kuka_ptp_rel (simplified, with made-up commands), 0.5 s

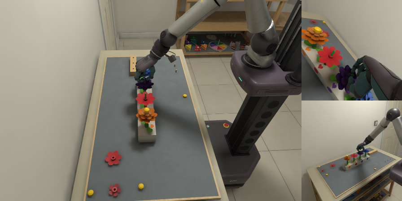R joints -9 37 -13 101 -102 -19 90, 615 45 162, 4 0 -100, 94 34 3, 5, tips 17 32 106, 18 61 109, 6 44 67, -10 41 60, -21 40 54. Torso joints 728. Base. Camera 646 812 819, -6 -69 -72, -100 6 2

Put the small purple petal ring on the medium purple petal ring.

PTP_REL {A1 0.00, A2 0.01, A3 0.00, A4 0.00, A5 0.06, A6 -0.01, A7 -0.05}
GRIP(10.4)
SET_thumb({thumb_x 0.2, thumb_y -7.4, thumb_z 2.5})
SET_index({index_x -0.9, index_y 8.8, index_z 2.0})
